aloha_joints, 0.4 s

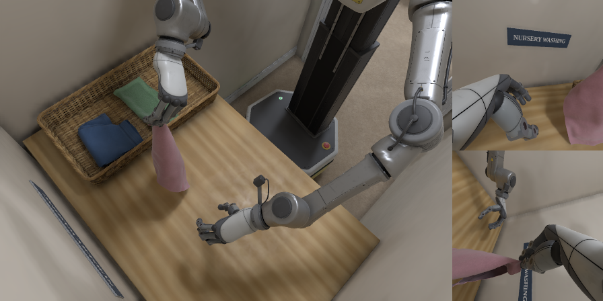R joints 95 29 -97 79 50 -23 17, 813 111 418, 61 -1 -79, 19 97 13, 0, tips 18 46 135, 27 55 136, 6 51 135, -11 52 132. L joints 56 53 -89 54 -4 18 142, 799 314 182, 8 -63 -77, -99 -13 0, 54, tips 13 -15 134, 25 -85 135, 7 -85 135, -12 -86 131. Torso joints 893. Base. Camera 967 524 1089, -31 -34 -89, -80 59 6
[0.979, 0.918, -1.558, 0.937, -0.071, 0.314, 2.476, 0.52, 0.013, -0.015, 0.134, 0.025, -0.085, 0.135, 0.007, -0.085, 0.135, -0.012, -0.086, 0.131, 1.651, 0.499, -1.698, 1.379, 0.865, -0.399, 0.301, 0.00, 0.018, 0.046, 0.135, 0.027, 0.055, 0.136, 0.006, 0.051, 0.135, -0.011, 0.052, 0.132, 0.893, 0.000, 0.000, 0.000]

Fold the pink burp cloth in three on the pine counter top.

[0.970, 0.920, -1.543, 0.944, -0.068, 0.304, 2.472, 0.52, 0.013, -0.015, 0.134, 0.024, -0.085, 0.135, 0.007, -0.085, 0.135, -0.012, -0.086, 0.131, 1.651, 0.499, -1.698, 1.379, 0.864, -0.399, 0.302, 0.00, 0.020, 0.064, 0.128, 0.023, 0.043, 0.131, 0.006, 0.046, 0.132, -0.011, 0.052, 0.131, 0.893, 0.000, 0.000, 0.000]
